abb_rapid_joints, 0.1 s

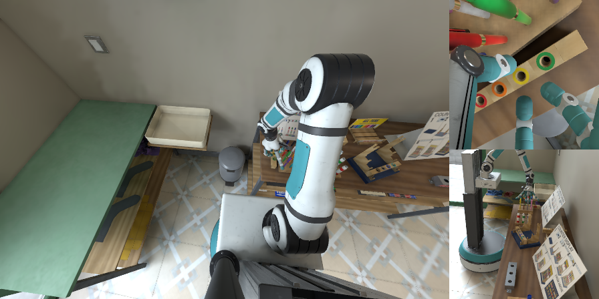R joints -6 32 123 -42 36 -45, 480 -51 79, -1 -39 -92, 3 92 -39, 35, tips 0 -26 147, 111 -36 131, 15 21 147, -15 21 147, -111 -36 131. Torso joints 693. Base. Camera 10 194 844, 51 5 -86, 10 -99 0
MoveAbsJ [-6.3,31.5,123.4,-41.5,36.0,-45.4], vmax, fine, tool0;
g_MoveTo 35.1;
Set_thumb [0.0,-25.7,146.6];
Set_index [111.4,-35.8,130.6];
Set_middle [15.0,20.6,146.6];
Set_ring [-14.9,20.6,147.1];
Set_little [-110.9,-35.8,131.1];
Set_torso [693.2];
Set_base [0.0,0.0,0.0];

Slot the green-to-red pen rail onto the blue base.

MoveAbsJ [-6.3,32.1,123.4,-42.1,35.4,-44.5], vmax, fine, tool0;
g_MoveTo 35.2;
Set_thumb [0.0,-25.8,146.6];
Set_index [113.9,-36.8,127.9];
Set_middle [14.5,20.6,146.6];
Set_ring [-14.9,20.8,147.1];
Set_little [-114.1,-36.8,127.8];
Set_base [-0.1,0.1,0.0];
